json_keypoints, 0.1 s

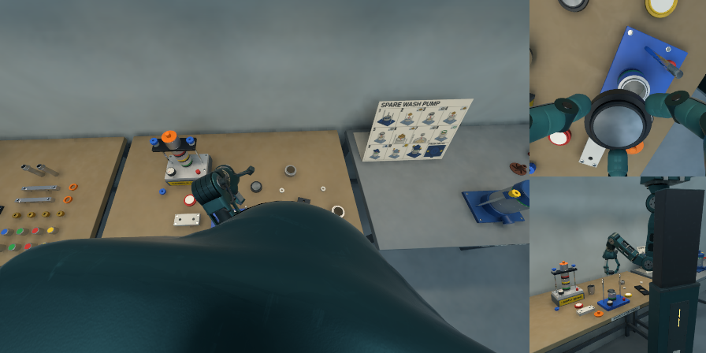R 303 214 222, 1 -1 -100, -98 -20 -1, 53, tips 0 -34 152, 30 17 152, -31 18 152. Base. Camera 90 19 892, 43 13 -89, 29 -96 0
{"arm": {"points": [301.8, 214.4, 341.7, 338.8, 220.9, 221.9, 266.7, 206.4, 221.5], "thumb": [0.0, -34.3, 152.0], "index": [30.2, 17.4, 152.0], "middle": [-31.2, 18.0, 152.0]}, "base": [0.0, 0.0, 0.000]}

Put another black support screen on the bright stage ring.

{"arm": {"points": [273.4, 221.7, 311.6, 301.3, 229.7, 191.6, 244.9, 213.7, 191.7], "thumb": [0.0, -29.7, 150.8], "index": [25.9, 15.3, 151.0], "middle": [-26.2, 13.0, 151.0]}}
